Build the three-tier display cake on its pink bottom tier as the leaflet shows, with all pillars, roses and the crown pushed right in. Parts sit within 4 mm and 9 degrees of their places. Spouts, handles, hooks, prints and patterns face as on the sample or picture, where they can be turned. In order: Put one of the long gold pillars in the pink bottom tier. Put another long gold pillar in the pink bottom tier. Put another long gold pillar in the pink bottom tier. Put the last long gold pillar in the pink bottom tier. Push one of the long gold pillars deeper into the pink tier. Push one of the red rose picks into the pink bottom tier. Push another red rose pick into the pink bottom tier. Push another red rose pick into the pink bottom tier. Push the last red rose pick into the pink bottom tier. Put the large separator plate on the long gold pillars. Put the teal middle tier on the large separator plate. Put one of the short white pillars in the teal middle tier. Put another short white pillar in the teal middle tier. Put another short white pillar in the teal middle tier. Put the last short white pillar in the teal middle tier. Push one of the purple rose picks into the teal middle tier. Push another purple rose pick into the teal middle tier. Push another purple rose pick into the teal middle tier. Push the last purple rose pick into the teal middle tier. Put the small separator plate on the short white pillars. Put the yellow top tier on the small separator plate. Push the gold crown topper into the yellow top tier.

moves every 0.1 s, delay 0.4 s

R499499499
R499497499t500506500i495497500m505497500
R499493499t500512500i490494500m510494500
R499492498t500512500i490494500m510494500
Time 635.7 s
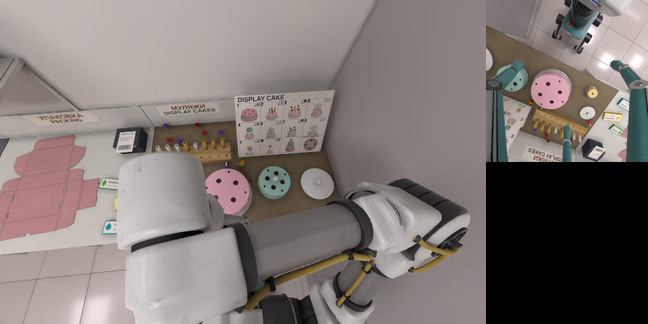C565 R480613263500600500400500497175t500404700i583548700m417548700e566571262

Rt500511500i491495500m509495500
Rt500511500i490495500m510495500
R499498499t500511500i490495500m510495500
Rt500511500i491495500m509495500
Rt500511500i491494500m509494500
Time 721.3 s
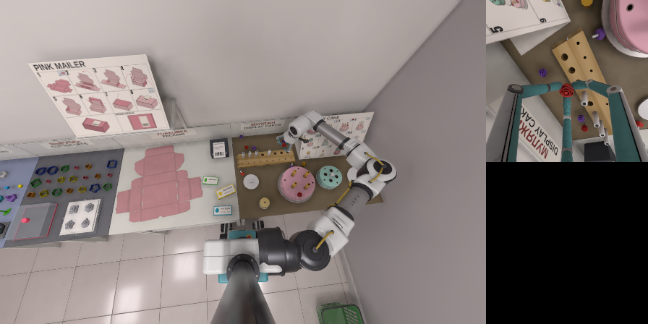C565 R566738390497598522420511440020t500484698i514508699m486508699e624651307

R539479443
R539482441
R539486441499500500500
R539492442
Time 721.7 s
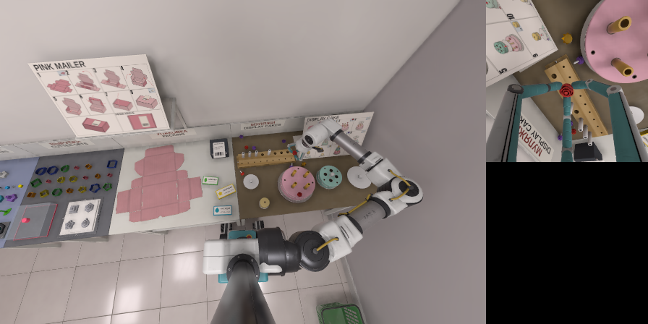C565 R578731372497598522420511440020t500484698i514508699m486508699e635649287

R537499444e508507426
R533509450e503508434
R526518459e500508445
R518530472e499505464
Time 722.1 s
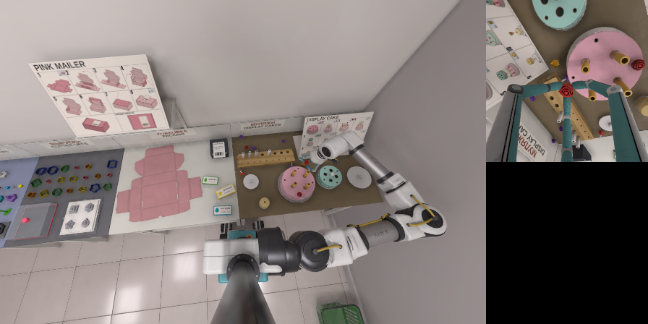C565 R591726353497598521420511440020t500484698i514508699m486508699e642650264

R510537483e498504481
R504537492
R501531496
R499519498
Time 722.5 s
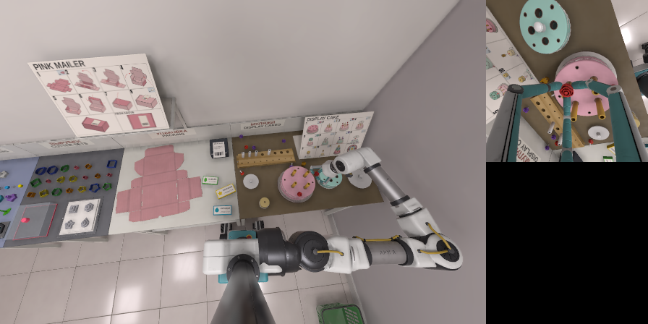C565 R601730340497598521420510440020t500484698i514508699m486508699e643652245

hold
hold
hold
hold
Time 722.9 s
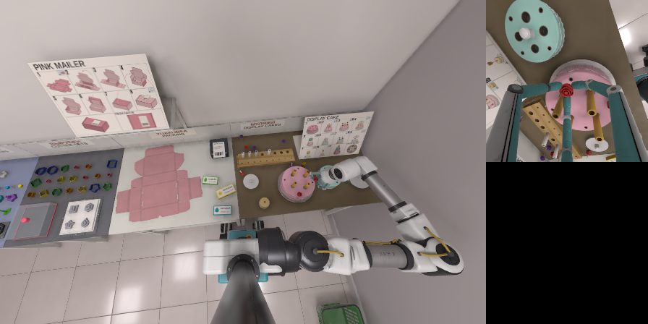C565 R603742337497598520420510440020t500484698i514508699m486508699e643652244

hold
hold
R499498500
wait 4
R499500499499500500500t500519493i474485488m524485489
R499502500498500501500t500520493i473485488m525484489
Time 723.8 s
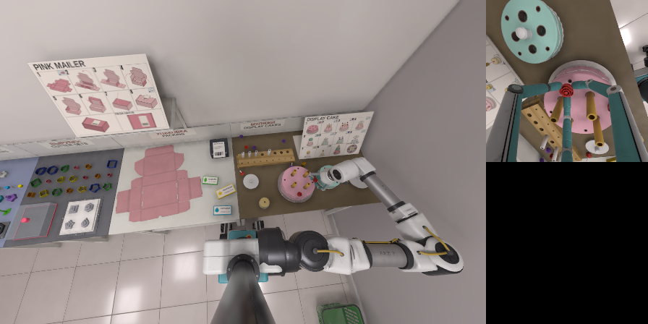C565 R602742338497598521420510440020t500484698i514508699m486508699e643652245

R499505500497500502500m526484488
R499506500496500503500i473484487
R499506500496500503500
R499506500
R499506500
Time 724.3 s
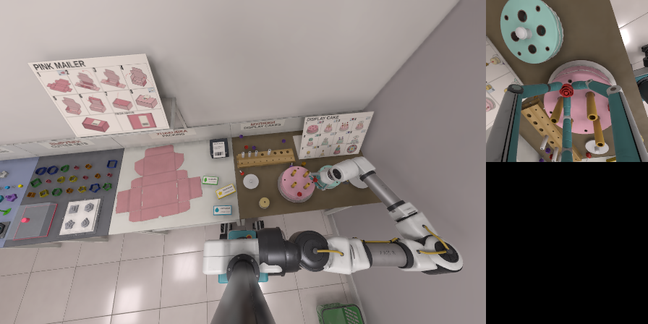C565 R603743338496598519420509440019t500484698i514508699m486508699e643652246

R499506499
R499506499
R499506499500500500500
R499506499
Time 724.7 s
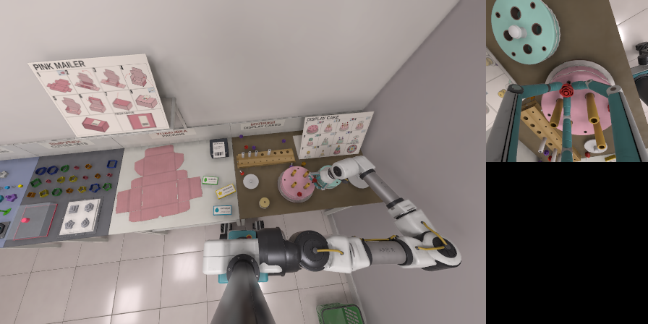C565 R602746338494599515420504440019t500484698i514508699m486508699e643652248

R499507499
R499508499
R498508499
R498509499
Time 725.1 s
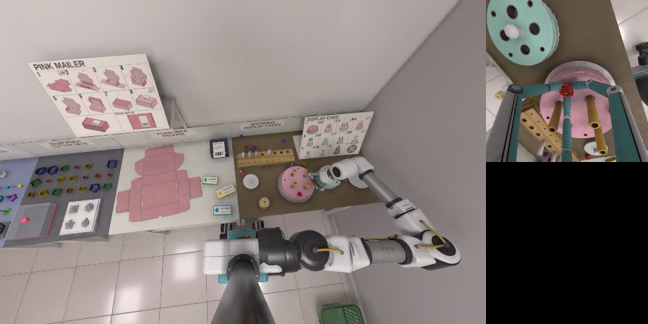C565 R602748338494599515420504440019t500484698i514508698m486508698e643652249

R498509498
R499509498
R499510498i475485489m527485488
R499512498
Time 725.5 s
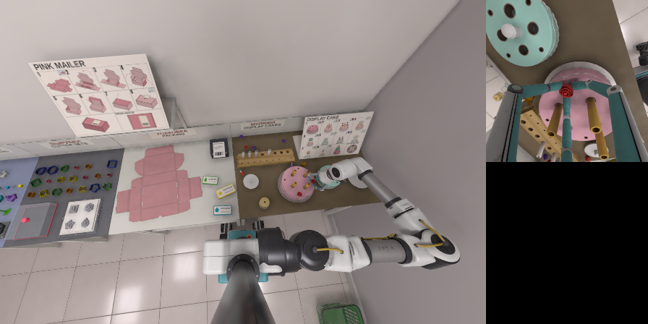C565 R603750338494599515420504440019t500484698i513508698m486508698e643652250

R500499500500500500500
R500499499
hold
hold
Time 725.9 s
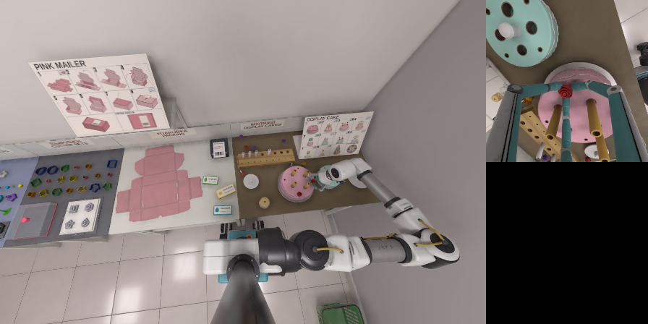C565 R603751339494599516420504440019t500484698i511507696m484507698e644652251

hold
hold
R499499498499500500500t500514495i482489493m520490492
R499498498t500504499i495497499m506497499
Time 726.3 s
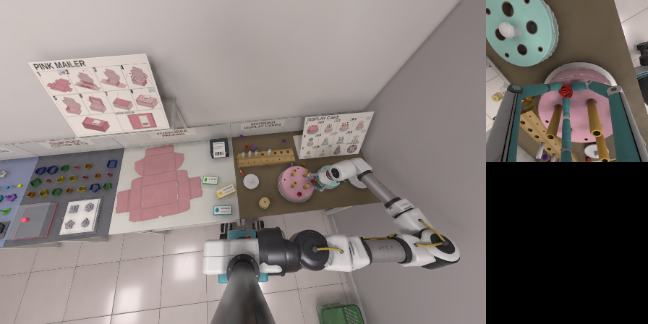C565 R603750338494599516420504440019t500484698i512508697m485507699e643652250

Rt500499500i501500500m499500500
Rt500499500i501501500m499501500
Rt500498500i502501500m499501500
Rt500498500i502501500m499501500
Rt500495500i506503501m496503500
Rt500495500i509504501m496504500
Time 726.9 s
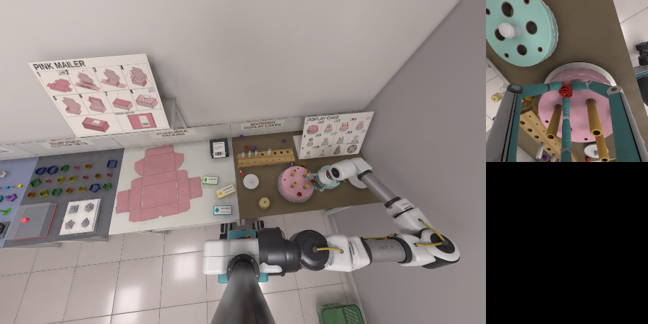C565 R602750338493599515420504440024t500481699i513509698m482509699e643652250

Rt500496501i511504502
R499499499t500498501i510504502
Ri510504502
Rt500499500i509504503
Ri509504503
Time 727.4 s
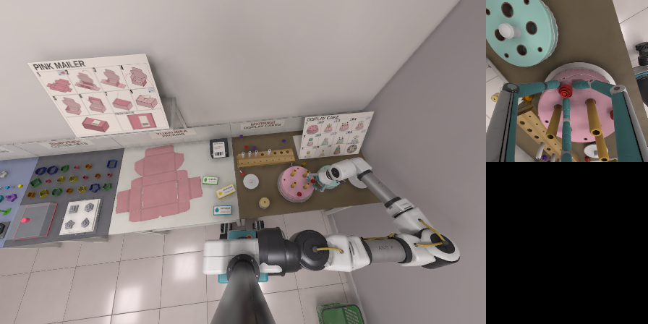C565 R602750338493599515420504440035t500476699i518511698m478512699e643652250

hold
Ri508504503
hold
R499496499t500499500i509504503m499501500
R499489499
R499482499499498499500
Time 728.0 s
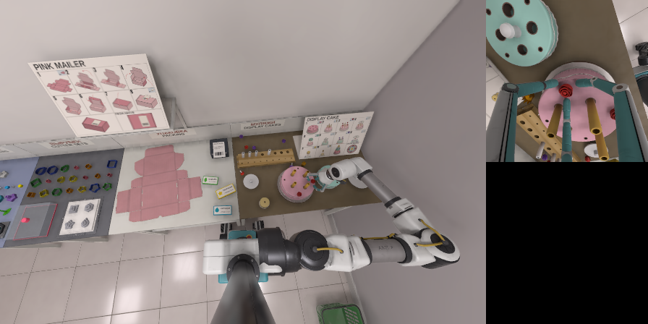C565 R602750338493599515420504440039t500474699i522513699m477512699e643652250

R499479500496495498500i502501500
R498481501492491496500i495498498
R497486503488487494500i493497498
R497491502488487494500
R498494501491491495500
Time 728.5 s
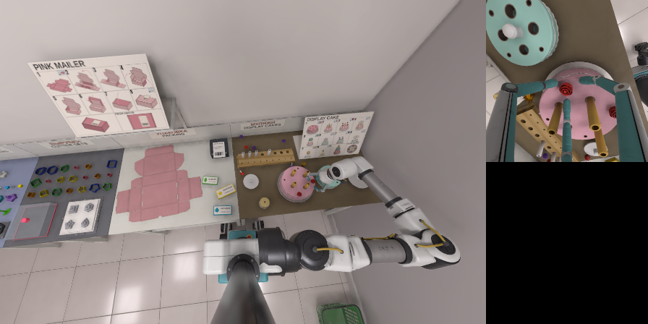C565 R602746338494599514421504439046t500473699i530516702m476513699e643652250

hold
hold
hold
hold
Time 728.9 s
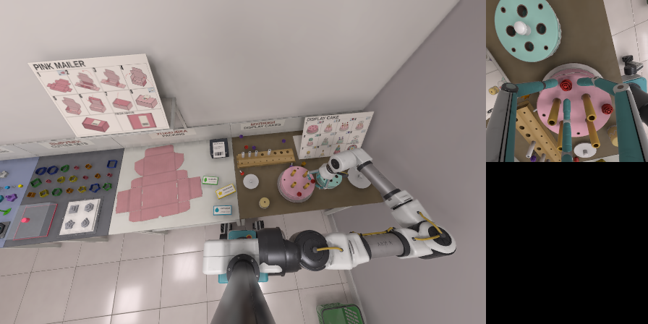C565 R602742337498600502429500429042t500473699i524514700m476513699e642652259

R498505500501500500500t500501500i499500500m501500500
R498512501
R498517501
R499518500
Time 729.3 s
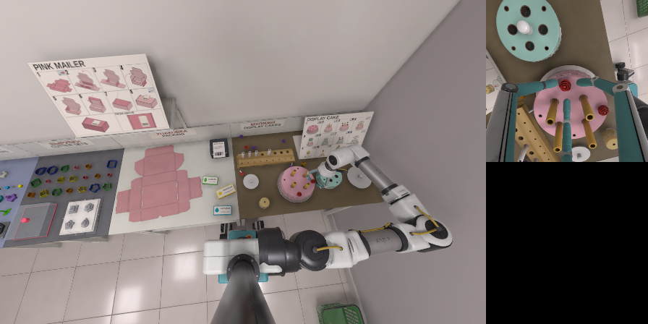C565 R602742337500600499431499428041t500473699i524514700m476513699e642652260

R499513500
hold
hold
Rt500503500i498498500m502499500
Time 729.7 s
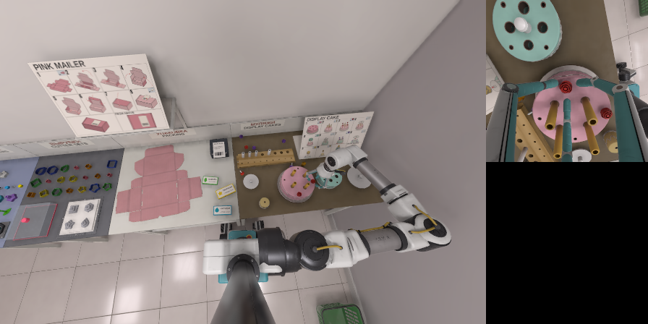C565 R602747338500600500431500428040t500474699i523514700m477513699e642652262

Rt500508500i493496500m507496500
Rt500502499i497498499m502498499
Rt500506499i492495498m508495498
Rt500503500i497498500m502499500
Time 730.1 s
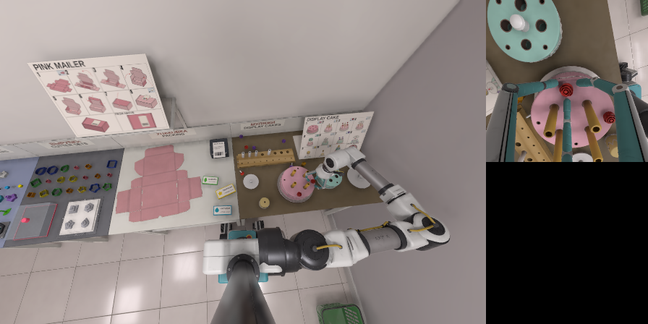C565 R602749338500600500431500428039t500475699i523513700m478513699e642652262

Rt500503501m502499501
Rt500499500m500500501
Rt500504498i494497498m506496498
Rt500509496i488494495m512493495
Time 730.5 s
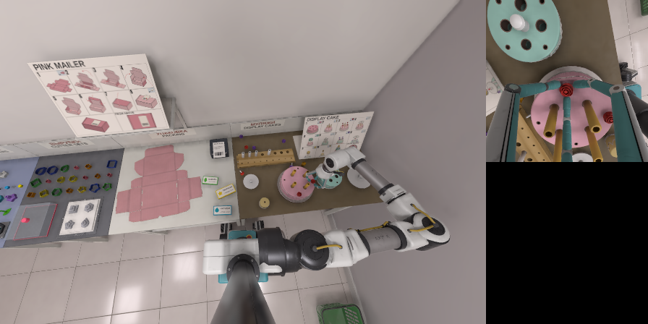C565 R602749338500600500431500428024t500481699i515509698m484509698e642652262

Rt500511496i486492494m514492494
Rt500510497i487493495
R498498498i488493496
R497498497t500507499i490494497m510493497
Rt500505499i493496498m508494498
hold
Rt500507498m508496497
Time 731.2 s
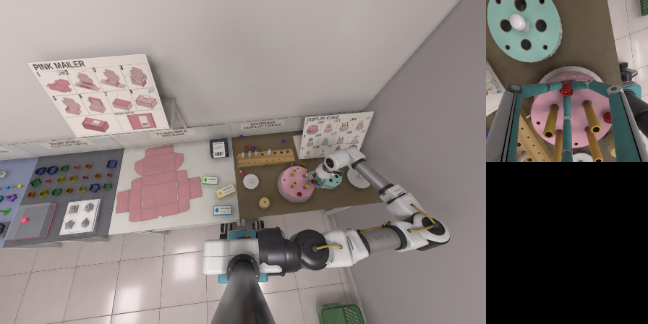C565 R602749338500600500431500428021t500483698i514508698m485509698e642652262

hold
hold
Rt500511497i487494495m513492495
Rt500514495i484492493m516490493
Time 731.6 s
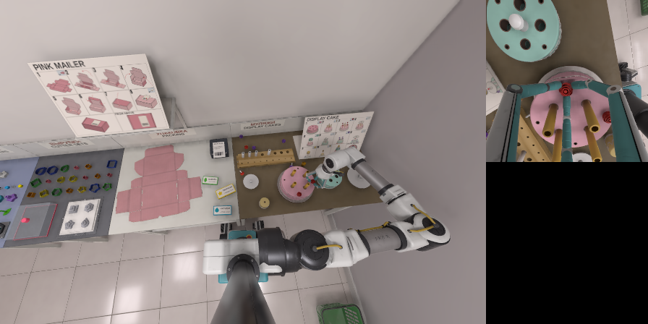C565 R602749338500600500431500428022t500482699i514507699m484509699e642652262

R498500498t500516495i481490492m520488492
R498503498t500518494i479488491m522487491
R498505498t500520493i476486489m525485489
R498507498
R499508499m524484489
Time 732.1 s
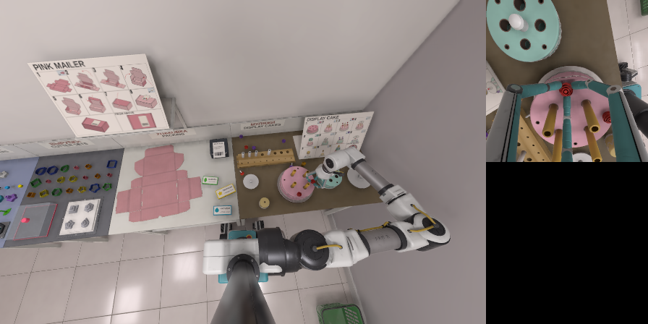C565 R602749337500600500431500428021t500483698i513507698m485509698e642652262

R499509499
R499510498
hold
R499499499
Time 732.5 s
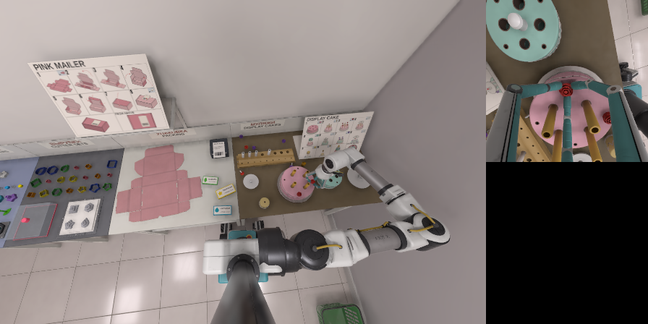C565 R602750338500600500431500428020t500483698i513507698m486509698e642652262

hold
Rm524485489
hold
hold
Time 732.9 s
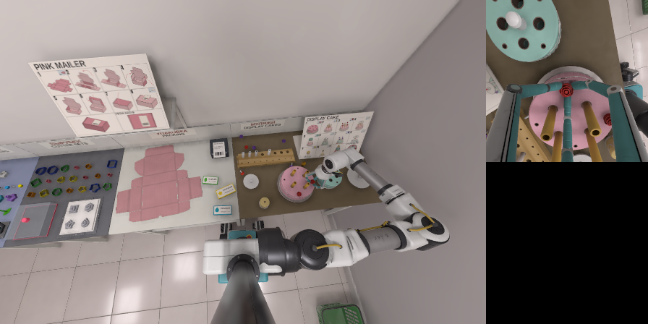C565 R602750338500600501431500428019t500484697i513507698m486509698e643653263

hold
Rt500525491i468482484m532479484
R501503499t500527489i466480482m534478482
R501505499
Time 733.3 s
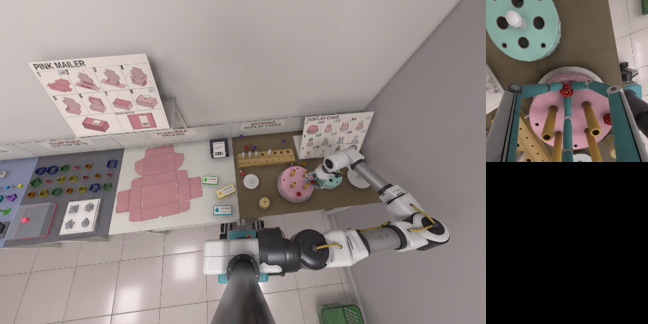C565 R602750338500600500431500428019t500484697i513508698m486510698e642652262

R501507499i466480482
R501509499
R502511499
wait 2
R500500500
R500500499
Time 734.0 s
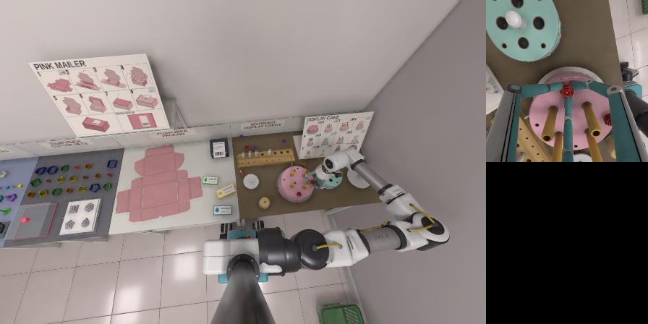C565 R602751338500600500431500428019t500485696i513508698m487511697e643653263

hold
hold
R500501499
hold
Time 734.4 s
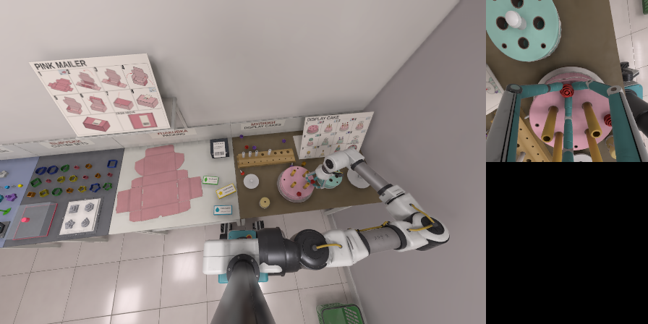C565 R603750338500600500431500428019t500485696i513508698m487511698e643653263

R500500499
R500499498
Rt500516495i479487491m521486491
R500498498t500503499i496498499m504498499
R500497499t500499500i501500500m500501500
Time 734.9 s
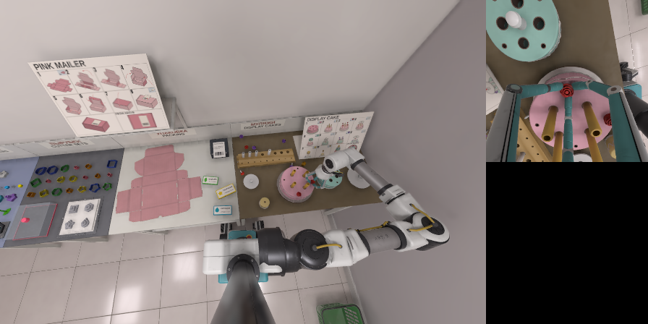C565 R602750338500600500431500428019t500485696i513508698m487511698e643653262

Rt500499500i501501500m499501500
Rt500498500i501501500m499500500
Rt500498500i501501500m499500500
Rt500497500i502501500m498501500
Rt500499500
hold
Rt500498501i504502500m497500500
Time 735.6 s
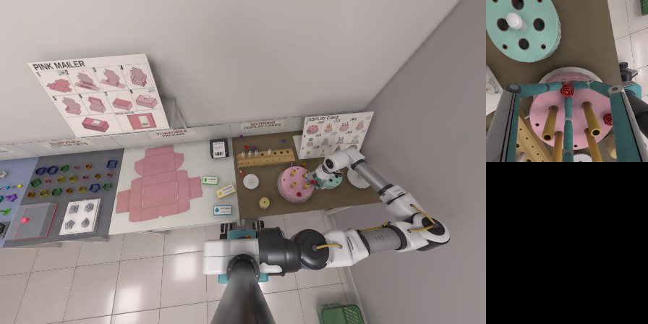C565 R602750337500600500431500428027t500481697i516511699m483513698e642652262

Rt500496502i505502501m497499501
Rt500495502m497499501
Rm498500501
Rt500498501i501500500
Rm499500500
Rt500499500
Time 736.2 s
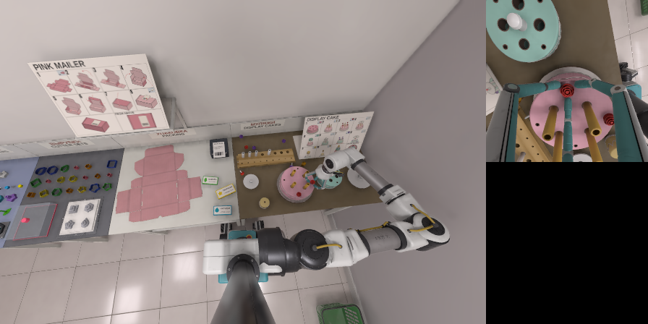C565 R602750337500600500431500428035t500477698i521513699m480513699e642652262

Rt500501500m500499500
R499492499
R498483499
R497469500
R495458500
R489453506500498500500
R480455512500497500500
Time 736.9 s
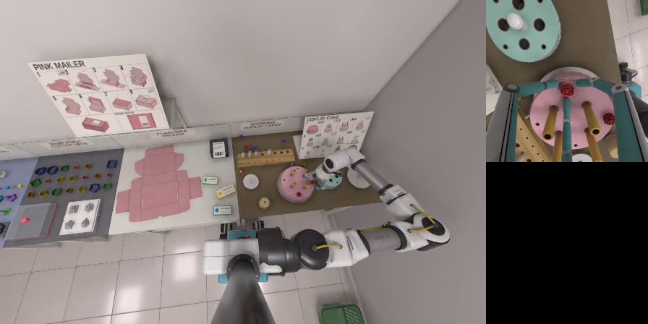C565 R602748337500600500431500428037t500476700i522513700m478512699e642652261

R467463522500496500500
R455471530500495500500
R446481536500494500500
R441489539500493500500e480496565
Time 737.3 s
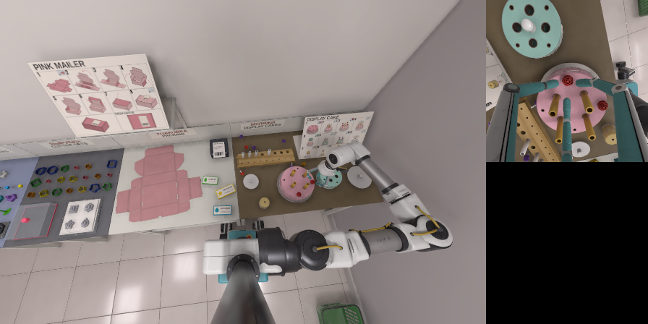C565 R599735339500600500432500427037t500476700i522513700m478512699e642651262

R439495540500492500500e476495565
R439500540500492500500
R439505540500492500500
R439508540501492500500
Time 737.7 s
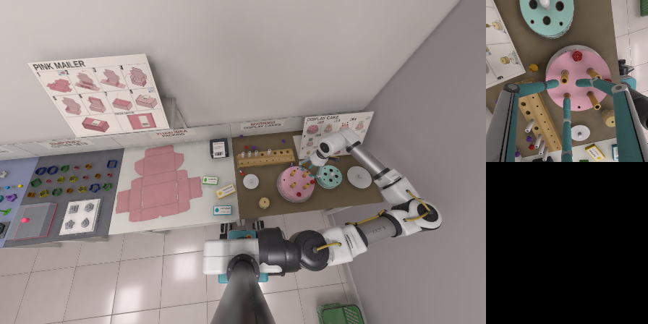C565 R584727350500600500437500422037t500476700i522513700m478512699e638650280

R439510540501492500500
R439512540501491500500
R440514540501491500500e454507551
R440517539501491500500e451507548
